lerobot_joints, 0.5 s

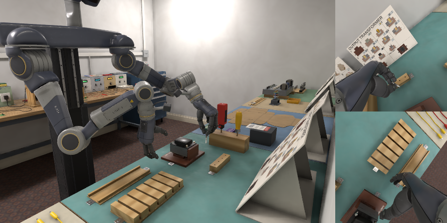R joints -22 32 -22 89 19 -113 141, 401 95 122, 0 71 -71, 0 -71 -71, 88, tips 15 -5 124, 24 98 125, 6 99 126, -10 41 66, -21 39 59. L joints 62 60 -84 103 39 -71 37, 528 250 159, 1 0 -100, -100 0 -1, 2, tips 15 -38 124, 24 -55 126, 6 -54 125, -10 -41 63, -21 -40 57. Torso joints 629. Base. Camera 934 -541 479, -59 77 -25, 79 61 -2
{"right_j1.pos": -22.2, "right_j2.pos": 32.4, "right_j3.pos": -22.3, "right_j4.pos": 89.4, "right_j5.pos": 19.2, "right_j6.pos": -113.0, "right_j7.pos": 140.7, "right_grip.pos": 92, "right_thumb_x.pos": 14.6, "right_thumb_y.pos": -4.6, "right_thumb_z.pos": 124.4, "right_index_x.pos": 23.8, "right_index_y.pos": 97.9, "right_index_z.pos": 125.4, "right_middle_x.pos": 6.0, "right_middle_y.pos": 98.7, "right_middle_z.pos": 125.7, "right_ring_x.pos": -9.9, "right_ring_y.pos": 40.6, "right_ring_z.pos": 65.7, "right_little_x.pos": -21.4, "right_little_y.pos": 38.8, "right_little_z.pos": 59.1, "left_j1.pos": 62.3, "left_j2.pos": 59.8, "left_j3.pos": -83.8, "left_j4.pos": 102.6, "left_j5.pos": 39.1, "left_j6.pos": -71.0, "left_j7.pos": 36.9, "left_grip.pos": 2, "left_thumb_x.pos": 15.0, "left_thumb_y.pos": -37.7, "left_thumb_z.pos": 124.0, "left_index_x.pos": 23.7, "left_index_y.pos": -54.6, "left_index_z.pos": 125.6, "left_middle_x.pos": 5.8, "left_middle_y.pos": -54.2, "left_middle_z.pos": 124.8, "left_ring_x.pos": -9.6, "left_ring_y.pos": -40.5, "left_ring_z.pos": 62.6, "left_little_x.pos": -21.0, "left_little_y.pos": -40.0, "left_little_z.pos": 56.7, "t1.pos": 629.2, "forward.pos": 0.0, "left.pos": 0.0, "turn_left.pos": 0.0}

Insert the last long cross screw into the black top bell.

{"right_j1.pos": -22.1, "right_j2.pos": 32.3, "right_j3.pos": -22.3, "right_j4.pos": 89.3, "right_j5.pos": 19.2, "right_j6.pos": -112.9, "right_j7.pos": 140.6, "right_grip.pos": 92, "right_thumb_x.pos": 14.7, "right_thumb_y.pos": -5.2, "right_thumb_z.pos": 124.4, "right_index_x.pos": 23.8, "right_index_y.pos": 97.7, "right_index_z.pos": 125.4, "right_middle_x.pos": 5.9, "right_middle_y.pos": 98.5, "right_middle_z.pos": 125.7, "right_ring_x.pos": -10.0, "right_ring_y.pos": 40.7, "right_ring_z.pos": 65.7, "right_little_x.pos": -20.8, "right_little_y.pos": 38.9, "right_little_z.pos": 58.7, "left_j1.pos": 91.9, "left_j2.pos": 56.6, "left_j3.pos": -96.7, "left_j4.pos": 124.1, "left_j5.pos": 39.4, "left_j6.pos": -71.2, "left_j7.pos": 31.2, "left_grip.pos": 0, "left_thumb_x.pos": 15.1, "left_thumb_y.pos": -39.2, "left_thumb_z.pos": 123.5, "left_index_x.pos": 23.0, "left_index_y.pos": -53.7, "left_index_z.pos": 124.6, "left_middle_x.pos": 5.8, "left_middle_y.pos": -53.7, "left_middle_z.pos": 124.5, "left_ring_x.pos": -9.7, "left_ring_y.pos": -40.5, "left_ring_z.pos": 63.0, "left_little_x.pos": -21.0, "left_little_y.pos": -39.6, "left_little_z.pos": 57.0, "t1.pos": 629.7, "forward.pos": 0.1, "left.pos": 0.0, "turn_left.pos": 0.0}
